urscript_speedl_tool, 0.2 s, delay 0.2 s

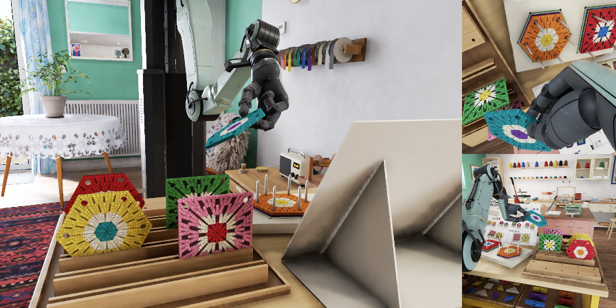R 37 63 698, -43 32 -85, 57 82 2, 1, tips 19 45 149, 31 65 150, 8 66 149, -13 51 67. Camera 304, 0 20 98, 100 -2 0

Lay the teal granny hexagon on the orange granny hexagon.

speedl(in_tool([-0.024, 0.196, -0.172, 0.31, -0.98, -0.96]), a=5)
rq_move(255)
set_thumb([0.000, 0.000, 0.000])
set_index([0.000, 0.000, 0.000])
set_middle([0.000, 0.000, 0.000])
set_ring([0.000, 0.000, 0.000])
